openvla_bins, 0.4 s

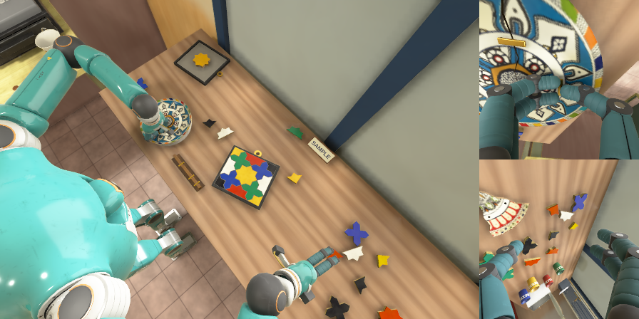R 203 287 572, 66 17 73, 55 -76 -33, 96, tips 0 -59 145, 12 58 146, -12 51 146. L -326 -111 877, -19 20 96, -53 80 -27, 0, tips 0 10 130, 12 -7 131, -12 -7 131. Base. Camera 1636, -3 -33 -94

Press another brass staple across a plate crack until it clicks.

128 128 128 128 128 128 194 128 128 128 128 128 128 128 128 128 127 127 129 112 154 118 0 128 128 128 128 128 128 128 128 128 128 128 128
